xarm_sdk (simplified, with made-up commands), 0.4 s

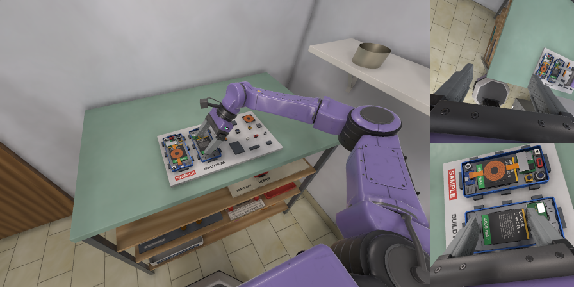R 556 -161 38, 0 61 -80, 100 0 0, 82. L 506 339 384, 28 -18 -94, 17 -96 23, 94. Base. Head -22 48. Camera 123 -30 529, 62 -25 -74, -37 -93 0
right.set_servo_cartesian([556.3, -161.5, 38.0, -179.9, -37.2, 90.2])
right.set_gripper_position(743)
left.set_servo_cartesian([506.4, 338.8, 384.3, 166.3, -13.6, 13.6])
left.set_gripper_position(850)
base.move(0.0, 0.0, 0.0)
head.move(-22.0, 47.9)

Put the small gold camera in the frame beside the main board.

right.set_servo_cartesian([560.3, -197.5, 59.3, -180.0, -37.2, 90.2])
left.set_servo_cartesian([506.4, 338.9, 384.3, 166.3, -13.6, 13.5])
